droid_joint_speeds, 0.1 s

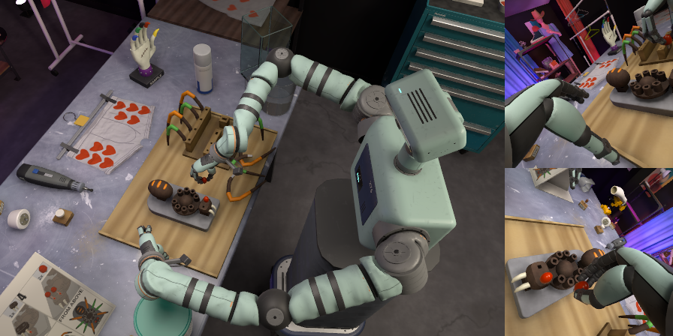R joints 87 50 -86 103 76 -71 93, 523 -94 1125, 1 -1 -100, 98 19 1, 10, tips 13 27 104, 20 49 105, 6 50 105. L joints 64 31 -35 44 121 -74 -20, 635 125 1126, -5 -40 -92, -62 73 -28, 81, tips 13 10 103, 18 -89 104, 3 -90 105. Torso joints 405. Base. Camera 401 546 2173, -2 -55 -83, -100 -3 5

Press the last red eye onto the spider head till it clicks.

[0.07, -0.66, -0.01, -0.41, -0.01, -0.19, 0.29, 1.00, 0.000, 0.000, 0.000, 0.000, 0.000, 0.000, 0.000, 0.000, 0.000, 0.00, -0.01, 0.00, -0.01, 0.00, 0.00, 0.00, 0.00, 0.000, 0.000, 0.000, 0.000, 0.000, 0.000, 0.000, 0.000, 0.000, 0.000, 0.000, 0.000, 0.00]
